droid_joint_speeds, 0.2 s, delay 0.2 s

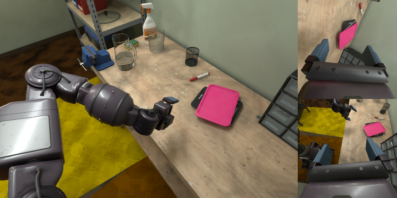R joints 77 46 -19 96 -63 81 -41, 609 -80 1296, -11 89 -45, 97 20 16, 94. L joints 73 95 -75 131 25 -66 -170, 600 387 1046, 80 26 -55, 51 19 84, 94. Torso joints 209. Camera 306 33 1632, 33 58 -74, 82 -56 -7

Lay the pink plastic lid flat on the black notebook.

done
